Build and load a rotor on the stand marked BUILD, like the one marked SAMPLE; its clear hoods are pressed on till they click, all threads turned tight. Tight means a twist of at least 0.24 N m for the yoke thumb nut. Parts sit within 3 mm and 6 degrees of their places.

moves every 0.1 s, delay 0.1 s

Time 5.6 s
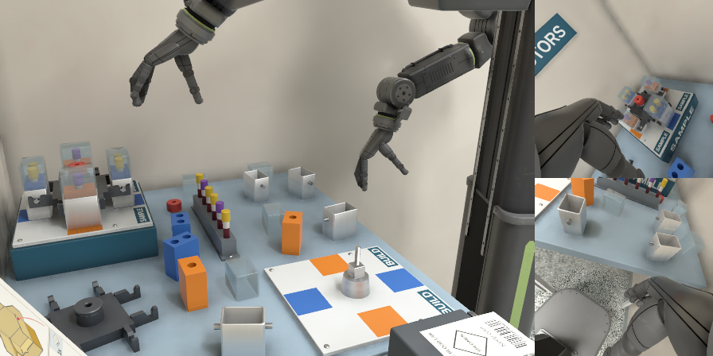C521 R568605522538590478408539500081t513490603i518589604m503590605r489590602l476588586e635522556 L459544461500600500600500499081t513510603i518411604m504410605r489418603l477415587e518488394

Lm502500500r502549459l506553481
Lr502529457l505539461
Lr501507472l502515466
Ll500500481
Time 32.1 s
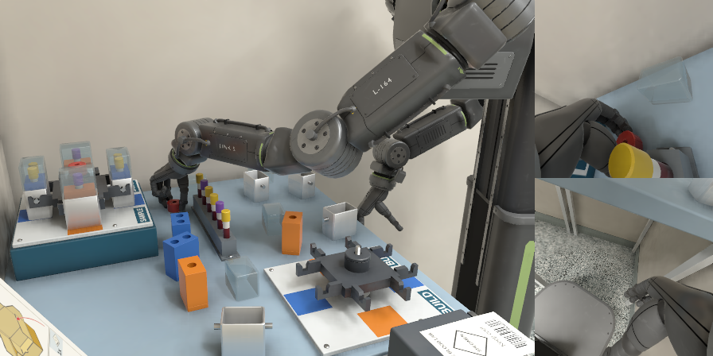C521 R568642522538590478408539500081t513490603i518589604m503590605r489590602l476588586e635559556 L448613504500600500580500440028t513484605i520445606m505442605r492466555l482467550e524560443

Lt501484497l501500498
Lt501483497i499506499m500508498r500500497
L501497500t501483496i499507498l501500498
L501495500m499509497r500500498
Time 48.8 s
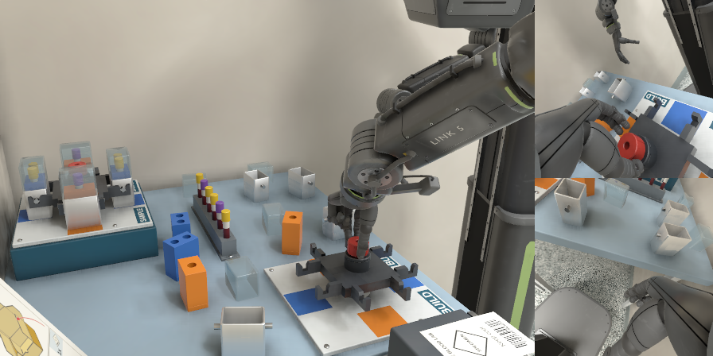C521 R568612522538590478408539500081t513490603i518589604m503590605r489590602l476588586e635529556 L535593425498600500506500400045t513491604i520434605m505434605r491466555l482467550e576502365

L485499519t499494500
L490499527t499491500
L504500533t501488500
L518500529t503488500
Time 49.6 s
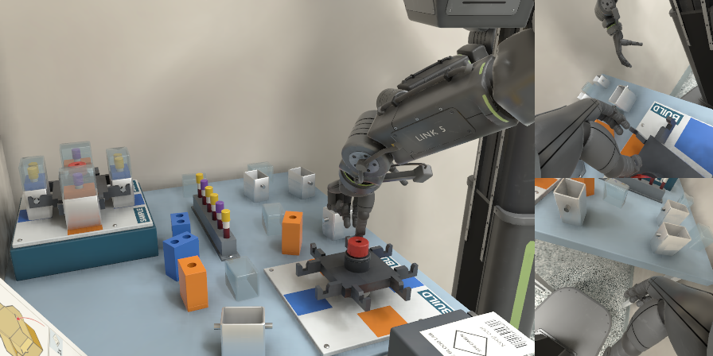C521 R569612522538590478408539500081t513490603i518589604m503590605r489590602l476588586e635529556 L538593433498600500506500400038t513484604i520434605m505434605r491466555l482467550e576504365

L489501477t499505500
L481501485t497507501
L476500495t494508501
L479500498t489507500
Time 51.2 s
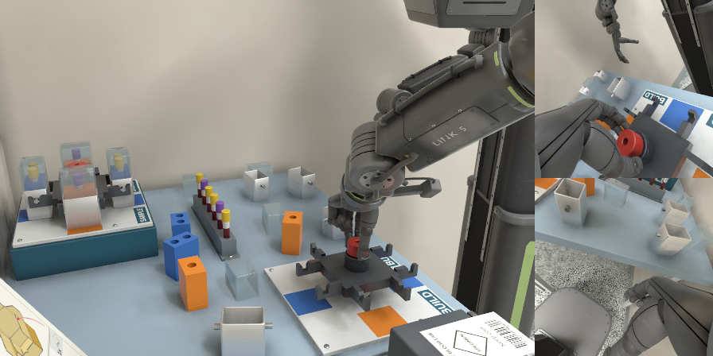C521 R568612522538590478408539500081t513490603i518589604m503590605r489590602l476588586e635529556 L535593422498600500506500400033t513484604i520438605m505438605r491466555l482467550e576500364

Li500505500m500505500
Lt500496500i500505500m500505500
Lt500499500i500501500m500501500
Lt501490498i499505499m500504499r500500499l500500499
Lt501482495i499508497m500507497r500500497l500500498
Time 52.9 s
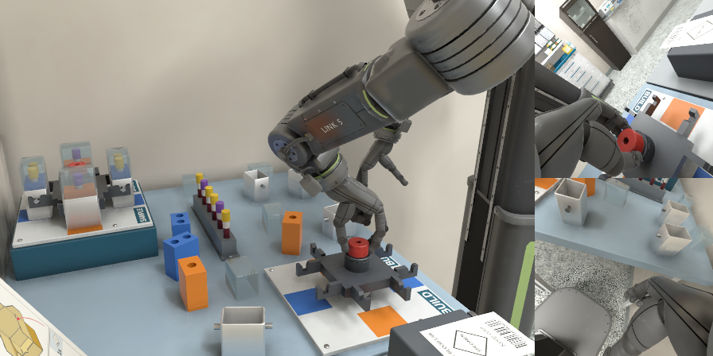C521 R568612522538590478408539500081t513490603i518589604m503590605r489590602l476588586e635529556 L535594423500600502401499513024t516480604i520443606m505444605r492466548l482466544e543507377

L499499499499572500500e437475539
L499499499499558500500e453481534
L499499499499536499500
hold
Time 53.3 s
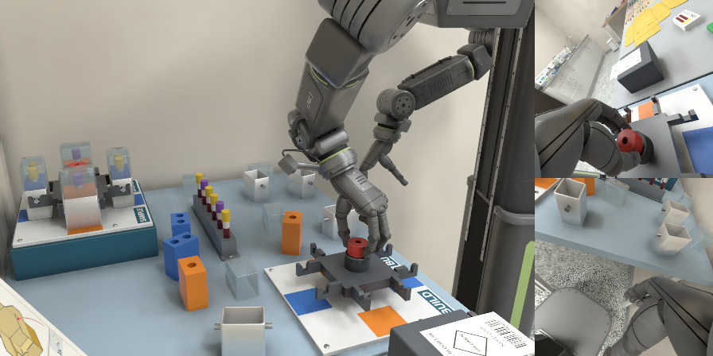C521 R568612522538590478408539500081t513490603i518589604m503590605r489590602l476588586e635529556 L535594422501600501431500573024t512479604i520442606m505443605r492465548l482466543e526500387

hold
Lt501480494i499513496m500512496r500499499l500499499
hold
Lt501485496i499509497m500508497
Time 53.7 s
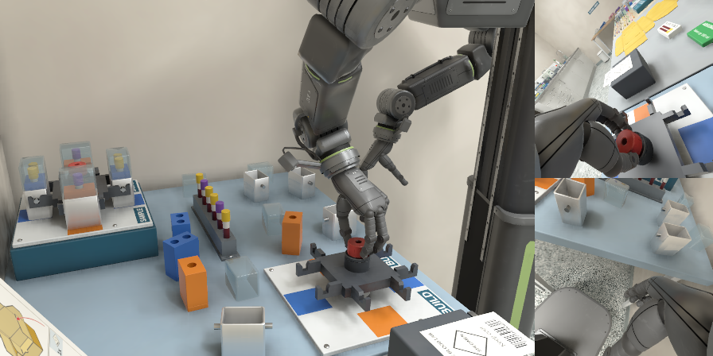C521 R568612522538590478408539500081t513490603i518589604m503590605r489590602l476588586e635529556 L535594422502600501435501576024t511479604i521443605m505443605r492465547l482465543e525500389

Lt500496499i499502499m500502499r500501500l500501501e497497502
Lt501500500i499499500m500499500r500501501
Lt500501500i499498500m500498500
L501500501500495501500t500502500i500498500m500498500
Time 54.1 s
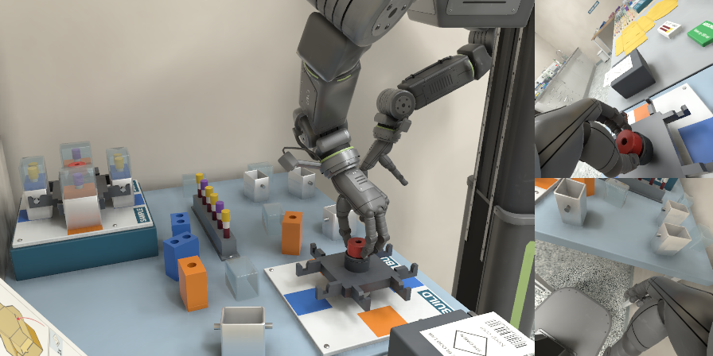C521 R568612522538590478408539500081t513490603i518589604m503590605r489590602l476588586e635529556 L535594422502600501434500576028t511481604i520441605m505441605r492466548l481466544e524499389

L501500501500475501500t500502500i500498500m500498500
L501500501500454500500t501505500i500494500m500494500r500500501l501500501e517498481
L501500500500438500500t501505500i500493500l500500502
L501499500500432500500t501504500i500496500r500500504l500501502
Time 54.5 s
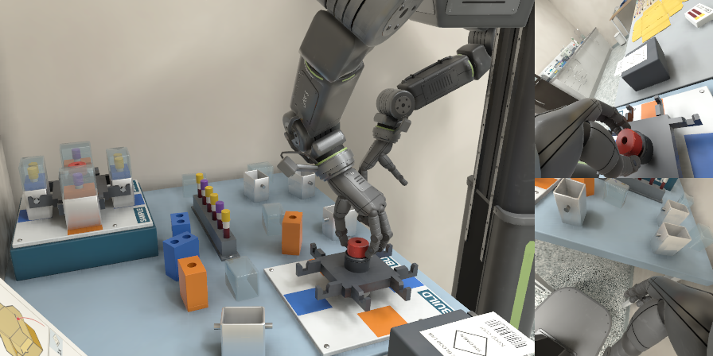C521 R568612522538590478408539500081t513490603i518589604m503590605r489590602l476588586e635529556 L535594423501600501410500543037t512485604i520435605m505435605r492466549l482466544e529499384

L501499500500430500500m501499500e535495469
L500499501500429500500t501501500l501502503
L500500501500429500500r500500502
L500499501501429500500l501500501e544492472
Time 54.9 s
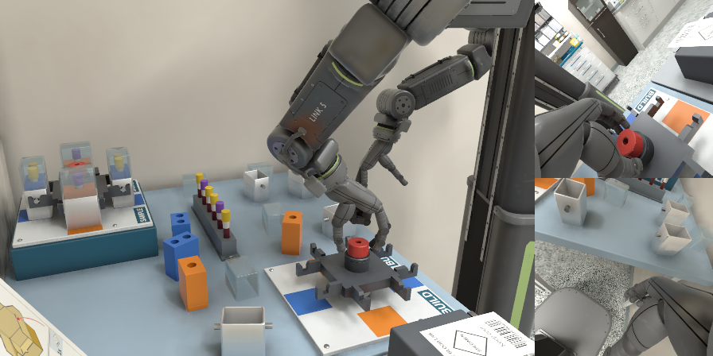C521 R568612522538590478408539500081t513490603i518589604m503590605r489590602l476588586e635529556 L535594423500600501406500465040t512487604i520434605m506434605r492466552l482468548e541498374

L500499500501429501500r500500502l500500501
L500499499500428501500
L501500500500428500500r500500502l500500501
L500499500500434500500
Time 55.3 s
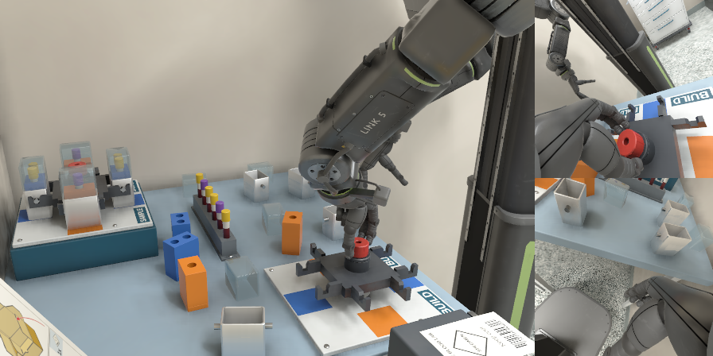C521 R568612522538590478408539500081t513490603i518589604m503590605r489590602l476588586e635529556 L535594423499600500462500408040t513487604i520434605m506434605r492466554l482468549e556494366

L501499500501454500500l500499501
L501499500501475501500
L501499501
hold
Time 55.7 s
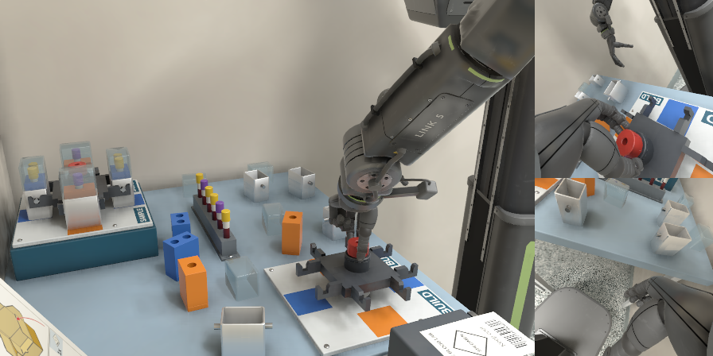C521 R568612522538590478408539500081t513490603i518589604m503590605r489590602l476588586e635529556 L535594422499600500501500400040t513487604i520434605m506434605r492466555l482467549e563492364

hold
Lt500499501i500501500m500501500
Lt500495501i500505500m500505500
Lt500495500i500505500m500505500
Lt500495500i500505500m500505500
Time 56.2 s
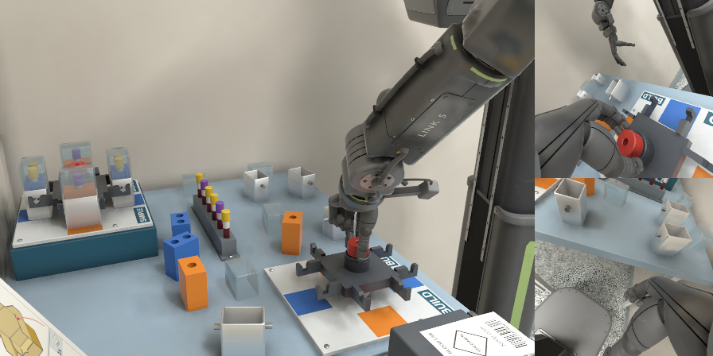C521 R568612522538590478408539500081t513490603i518589604m503590605r489590602l476588586e635529556 L535593422498600500502500400035t513485605i520437605m506437605r492466555l482467550e563492364

Lt500495500i500505500m500506500
Lt500500499i500505500m500505500
Lt500501500i500506500m500506500
Lt500498499i500501499m500501499
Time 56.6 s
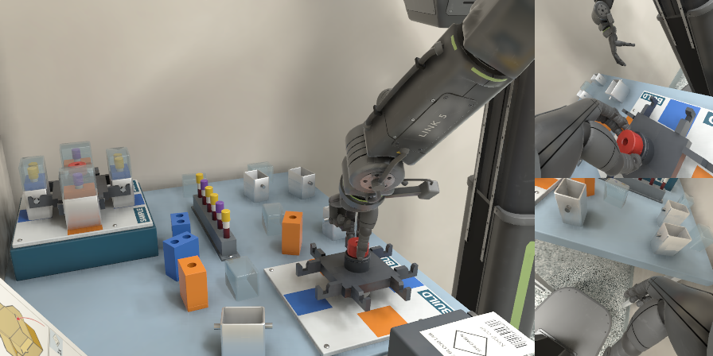C521 R568612522538590478408539500081t513490603i518589604m503590605r489590602l476588586e635529556 L535593422498600500502500400028t513483605i520442606m506442606r492466555l482467550e563492364

Lt501484497i499505498m499506497r500500499
L500500500t502472492i498510497m499511495r500500497l501500498
Lt503467488i498514496m499515494
L500499501500514500500t503469488i498515496e490501503
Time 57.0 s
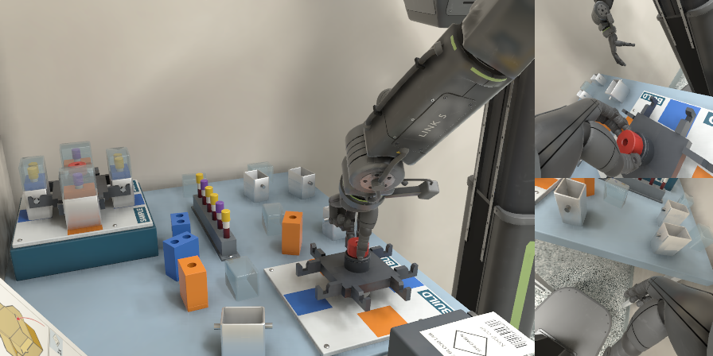C521 R568612522538590478408539500081t513490603i518589604m503590605r489590602l476588586e635529556 L535594422498600500502500400025t513480604i520443605m505443605r492466553l482467549e563492364

L500499502500535500500i498516495m500516494r500500498l501500498
L500499502500553500500r500500498
L500498501500563500500r500500498l500500498
L500498501499562500500e460510518
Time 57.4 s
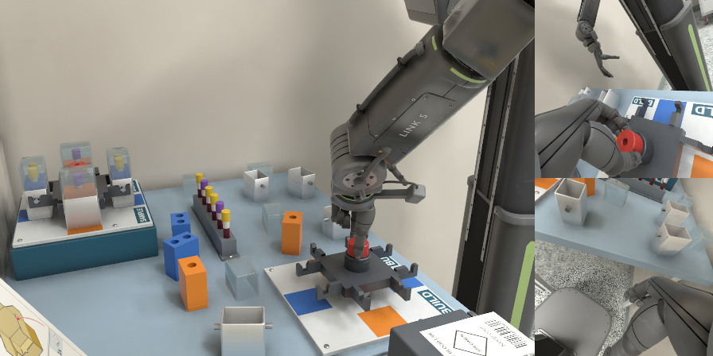C521 R568612522538590478408539500081t513490603i518589604m503590605r489590602l476588586e635529556 L535594422498600501463500407024t515480605i520444605m505444605r492466551l483467546e555494366

L500498501499557500500t500469488m499514494r500500498l500500498
L500499500499551499500
L501499500499548499500t495469488r500500498l500499498
L500499500499547500500
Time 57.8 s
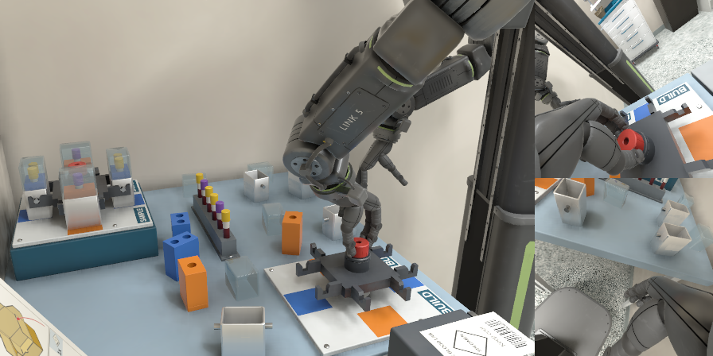C521 R568612522538590478408539500081t513490603i518589604m503590605r489590602l476588586e635529556 L535593423499600502415500448023t518480605i519443605m504445605r492466549l482467544e544497372

L500499500500546500500e471503520
L500498499500537500500t494470487r499499499l500499499
hold
L501499499499510500500t491471488i499519494
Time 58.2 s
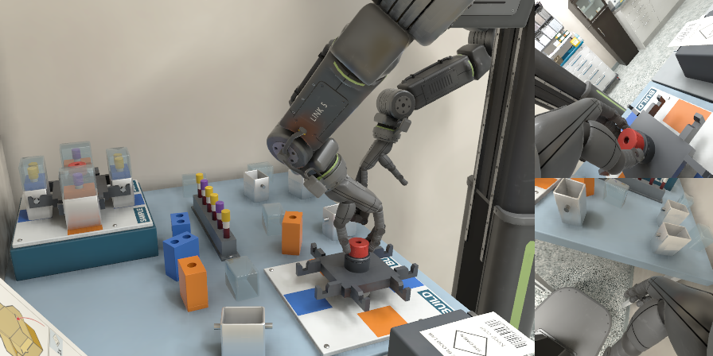C521 R568612522538590478408539500081t513490603i518589604m503590605r489590602l476588586e635529556 L535593423500600502400500492022t519478604i519441606m503446605r492466548l482466543e536498378

hold
Lt489472488r500499499
hold
L501499499500504500500t488472488
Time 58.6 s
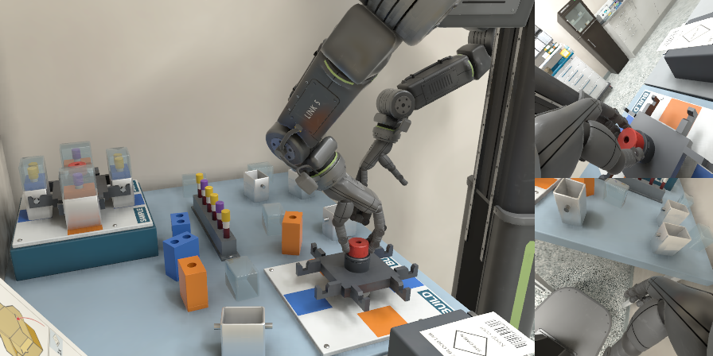C521 R568612522538590478408539500081t513490603i518589604m503590605r489590602l476588586e635529556 L535593423500600501400500497022t519478604i520442606m503446605r491465547l482465543e535498378

L501499499500517500500
L501499499500527500500t487472488m502513494r500499500
L501499499500525500500
hold
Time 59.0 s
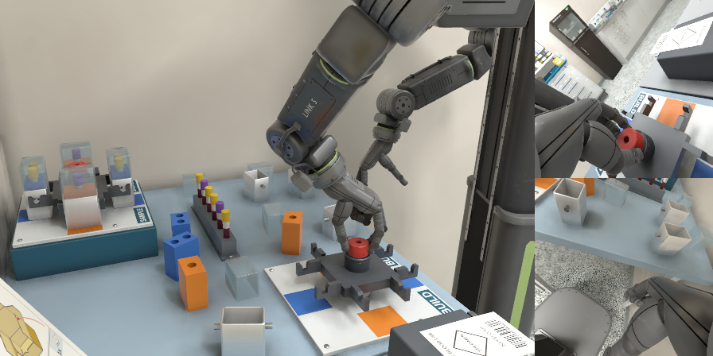C521 R568612522538590478408539500081t513490603i518589604m503590605r489590602l476588586e635529556 L535593423501600502401500515022t518478604i520441606m503446605r492464547l482465542e532499381

hold
hold
L500499497500504501500
L500499497500516501500
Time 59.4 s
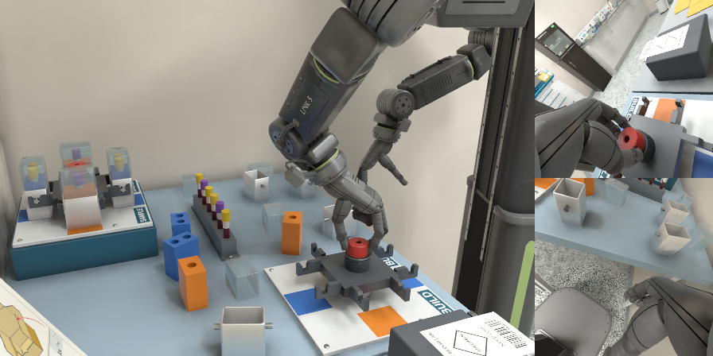C521 R568612522538590478408539500081t513490603i518589604m503590605r489590602l476588586e635529556 L535593423501600502403501523022t518478604i520441606m503446605r492464547l482465542e532499381

L500499497500527501500
L500499497499526500500
hold
Lt508474489i498517494
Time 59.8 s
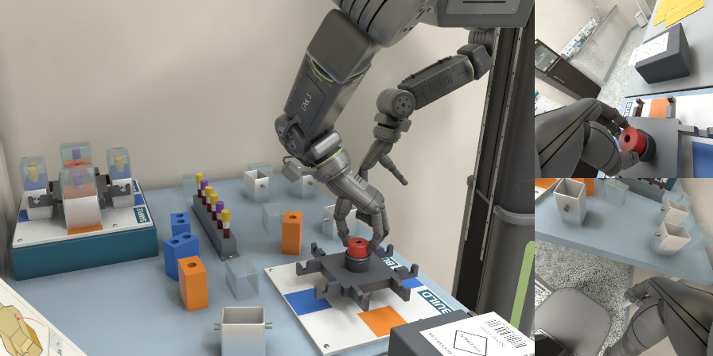C521 R569612522538590477408539500081t513490603i518589604m503590605r489590602l476588586e635529556 L536593424501600502411500545015t503472602i520442606m504448605r492464547l482465542e529500384

Lt514483494
Lt513491497
Lt513488496i498518494m499511495
Lt512492498i498514496m499507497l500500501
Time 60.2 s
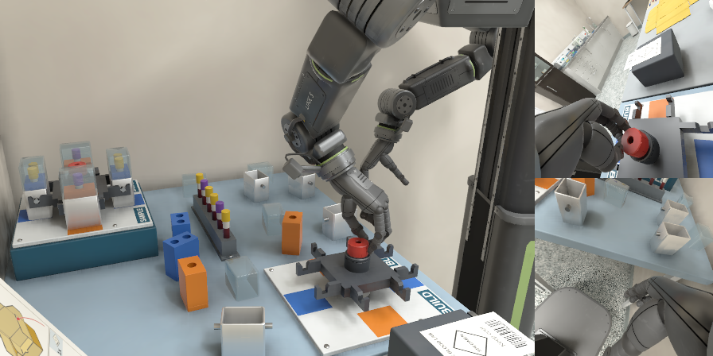C521 R569612522538590478408539500081t513490603i518589604m503590605r489590602l476588586e635529556 L537593424501600501412501548000t501460597i520445605m505451603r492464547l482465542e529500385

L494499496t508511506i499498501m500491502r500500501l500500502
L494498496t509533508i500480501m501474503r500501504l501502506
Lt510542506i501473499m501470502r500502505l500501504
L494495498500498501500t513548504i500476499m501474500e497492499
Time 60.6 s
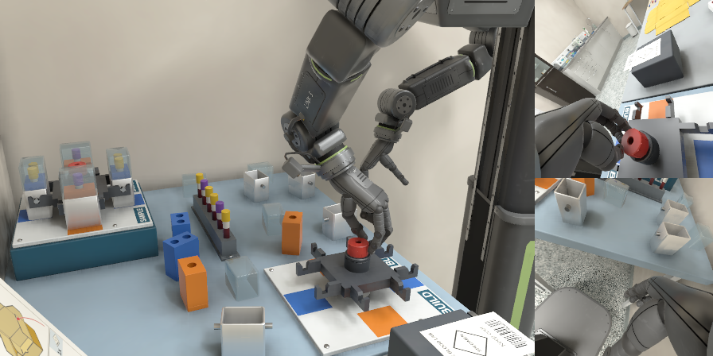C521 R569612522538590478408539500081t513490603i518589604m503590605r489590602l476588586e635529556 L537593423502600501413501549017t499465600i520434607m505436606r492464550l482467546e529499384

L494488500500496500500t518546498i499489499l500500501e495486499
L498484506500492500500t507515498m500494499r500500502l500500501e495483498
L501486512500486500500t501498500l500500501e497489499
L503491518500481500500t498492502r500500502l500500501
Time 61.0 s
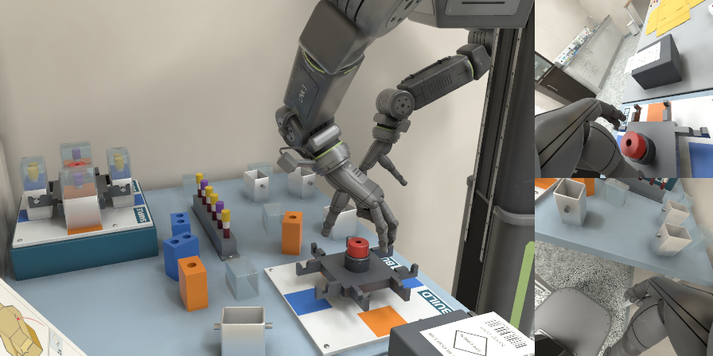C521 R568612522539590478408540500081t513490603i518589604m503590605r489590602l476588586e635529556 L534589423501600501410500544081t515512603i520417606m505417605r492466553l482467548e527495384

L503495521500478500500t498494501r500500502l501500501
L501498522500477500500
L500500522500477500500l501500501
L500501522500477500500r500501501
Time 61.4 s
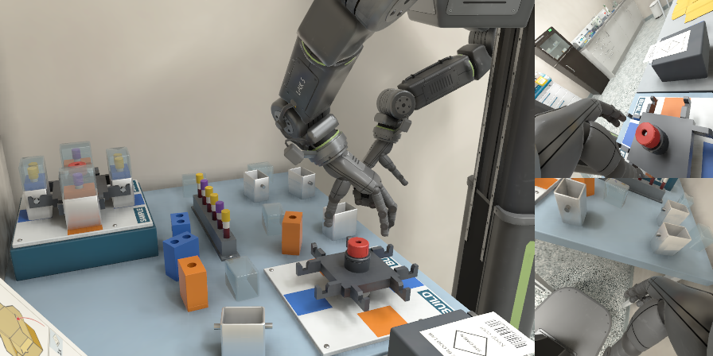C521 R568612522538590478408539500081t513490603i518589604m503590605r489590602l476588586e635529556 L535588430500600501402500521075t513505604i520417606m505417605r492466555l482467549e527496384

L501501522500476500500
L501501523500476500500
L502501523500477500500
L501500522500477500500
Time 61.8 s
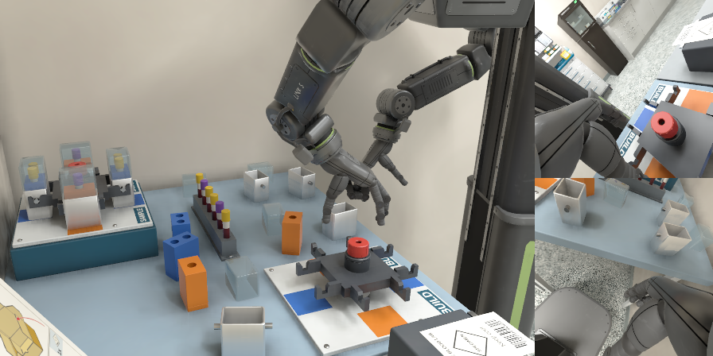C521 R568612522538590478408539500081t513490603i518589604m503590605r489590602l476588586e635529556 L535588437500600500400500494075t513505604i520417606m505417605r492467556l482467550e528499384

L501501522500477500500
L501501522500477500500
L501501522500477500500
L501501530500480501500
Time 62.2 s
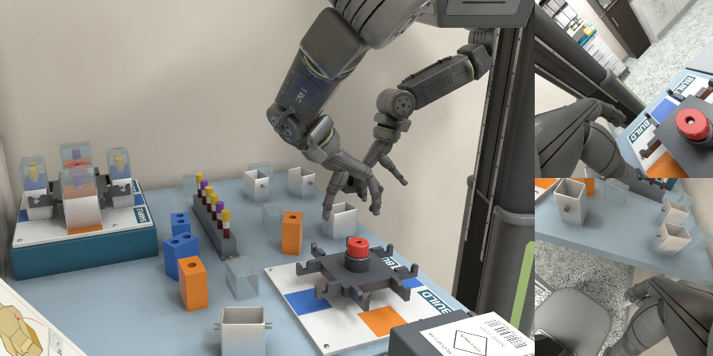C521 R568612522538590478408539500081t513490603i518589604m503590605r489590602l476588586e635529556 L535589444500600500405500468075t513505604i520417606m505417605r492467556l482467550e529501384

L501502543500487501500
L502503555
L502505562e474519543
L502508558e477518543
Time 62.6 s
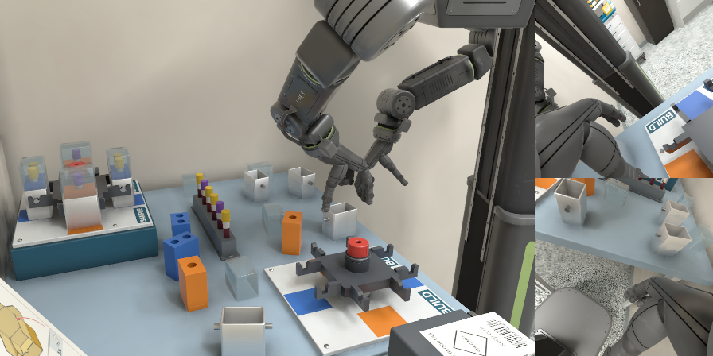C521 R568612522538590478408539500081t513490603i518589604m503590605r489590602l476588586e635529556 L536590458500600499411500454075t513505604i520417606m505417605r492467556l482467550e524506393

L502511548e483517539
L502513532e490515529
L501512518501499500500
L501509508
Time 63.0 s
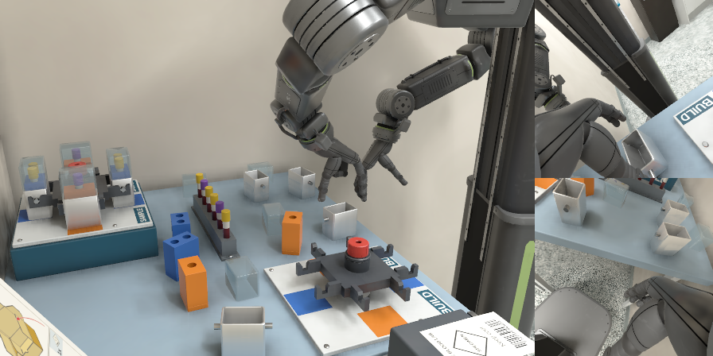C521 R568612522538590478408539500081t513490603i518589604m503590605r489590602l476588586e635529556 L536593474500600499411500454075t512505604i520417606m505417605r492467556l482467550e519511404

hold
hold
hold
hold
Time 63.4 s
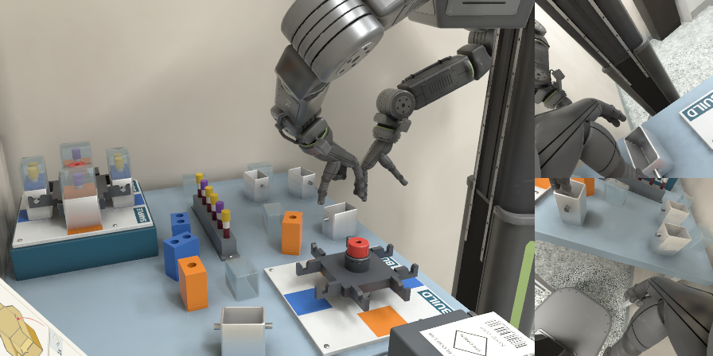C521 R568612522538590478408539500081t513490603i518589604m503590605r489590602l476588586e635529556 L536595475500600500412500453075t512505604i520417606m505417605r492467556l482467550e519512405

L501500500
hold
L502501499
hold
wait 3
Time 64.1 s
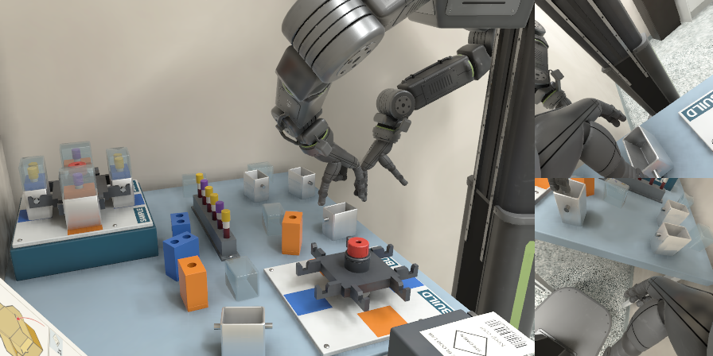C521 R568612522538590478408539500081t513490603i518589604m503590605r489590602l476588586e635529556 L536595475500600500412500453075t512505604i520417606m505417605r492467556l482467550e520512405

L501505500t500497501m500501500
L502511499t500489501i500504500m500505500r500500499
L502515499t500498500i500501500m500502500
L502515500t500493500i500503500m500504500
L501512500t500504499i500500499m500499500
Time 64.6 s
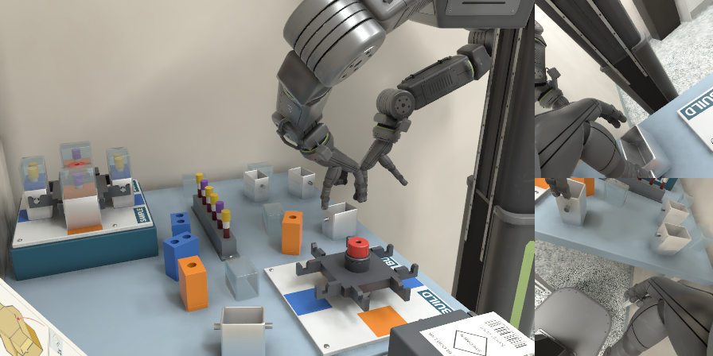C521 R568612522538590478408539500081t513490603i518589604m503590605r489590602l476588586e635529556 L536599474500600500412500453067t513499605i520419606m505420605r492467555l482467550e521515406

L501509500
Li500499500
hold
hold
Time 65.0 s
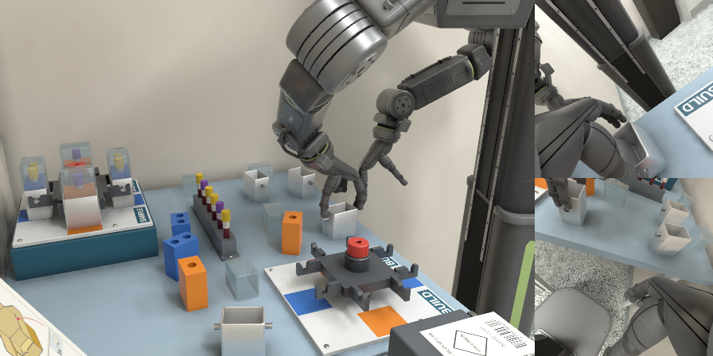C521 R568612522538590478408539500081t513490603i518589604m503590605r489590602l476588586e635529556 L536602474500600500412500453069t512501604i520419605m505419605r492467555l482467550e521516406

hold
Lt500496500i500502500m500503500
Lt500494500i500504500m500505500
Lt500494500i500504500m500505500
Lt500494500i500504500m500505500
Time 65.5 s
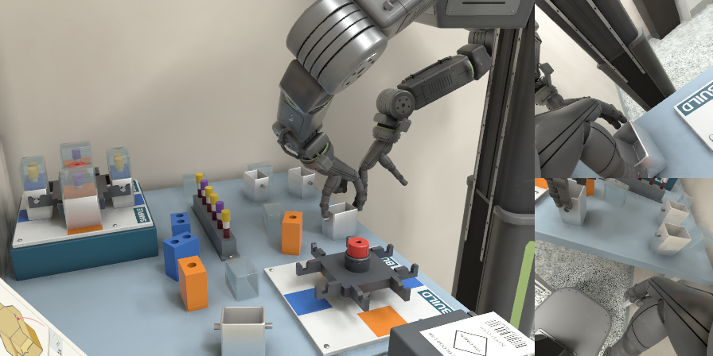C521 R568612522538590478408539500081t513490603i518589604m503590605r489590602l476588586e635529556 L536602474500600500412500453061t513497604i520423606m505423605r492467555l482467550e521516406

Lt500494500i500504500m500505500
Lt500494500i500504500m500505500
Lt500500501i500504500m501500500
Lt500494500i500501500m500502500
Lt501483499i500506500m500507499r500499498l500500499
